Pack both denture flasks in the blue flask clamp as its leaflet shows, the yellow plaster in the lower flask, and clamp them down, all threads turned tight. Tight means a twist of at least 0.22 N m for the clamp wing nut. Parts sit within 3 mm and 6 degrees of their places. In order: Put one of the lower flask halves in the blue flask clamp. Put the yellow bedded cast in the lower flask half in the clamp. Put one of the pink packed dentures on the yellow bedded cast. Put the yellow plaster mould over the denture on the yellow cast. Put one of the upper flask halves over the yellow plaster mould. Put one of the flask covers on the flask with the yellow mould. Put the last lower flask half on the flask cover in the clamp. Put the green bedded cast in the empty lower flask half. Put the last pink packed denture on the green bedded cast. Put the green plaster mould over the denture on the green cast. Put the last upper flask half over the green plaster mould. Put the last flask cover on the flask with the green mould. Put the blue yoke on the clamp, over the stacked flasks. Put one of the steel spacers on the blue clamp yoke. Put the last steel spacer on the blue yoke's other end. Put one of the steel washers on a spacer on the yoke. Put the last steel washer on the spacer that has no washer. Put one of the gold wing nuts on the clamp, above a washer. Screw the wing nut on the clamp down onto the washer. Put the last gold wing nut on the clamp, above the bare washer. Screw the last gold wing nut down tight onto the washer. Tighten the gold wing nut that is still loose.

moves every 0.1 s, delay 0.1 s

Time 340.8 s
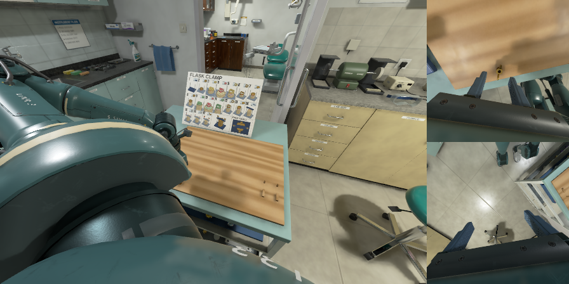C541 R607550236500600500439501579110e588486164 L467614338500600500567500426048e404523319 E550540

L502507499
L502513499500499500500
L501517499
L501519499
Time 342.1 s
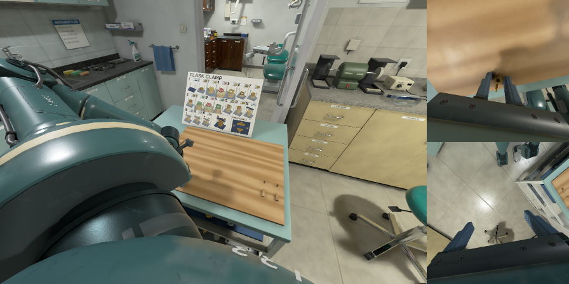C541 R607550236500600500439500579110e588486164 L468626337500600500568500426024e408527325 E550540

hold
hold
hold
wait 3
L500494500
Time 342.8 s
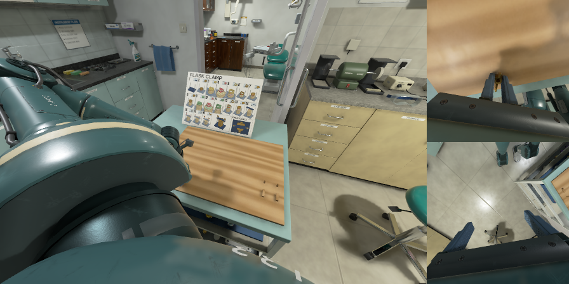C541 R607550236500600500439500579110e588486164 L468626337500600500568500426016e408527325 E550540

L500486500500499500500
L498473502500496500500
L495464506500492500500e488490478
L488461513500484500500e486490473
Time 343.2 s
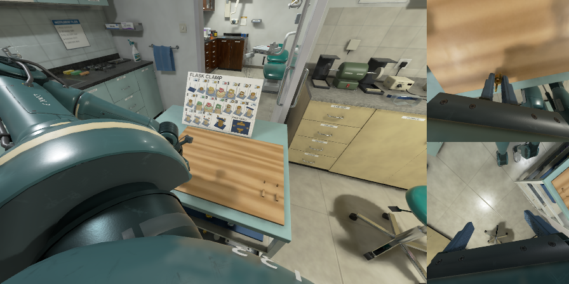C541 R607550236500600500439501579110e588486163 L467618338500600500571500429016e404524319 E550540

L482463520500475500500e488491474
L479467524499469500500e491492478
L478469525500467500500e494494482
L478470526500467501500e495495486
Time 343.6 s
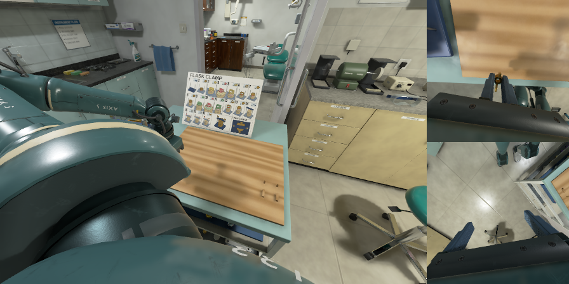C541 R607550236500600500439501579110e588486164 L460602347500600500592500460016e400520309 E550540

L477470526500468501500e497496490
L477470526500467500500
L477470526500467500500
L478470525500467500500
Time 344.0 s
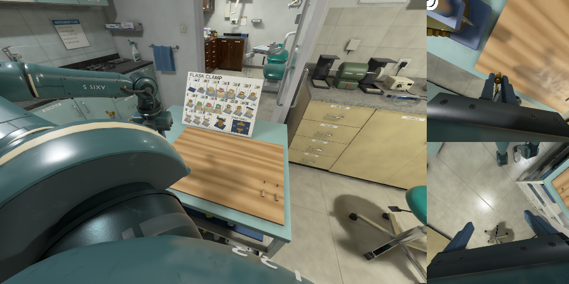C541 R607550236500600500439500579110e588486163 L452591356500600500600500502016e399519306 E550540

L478471525500468501500
L477470525500467501500e503496504
L477470525500467500500
L478470525500467500500
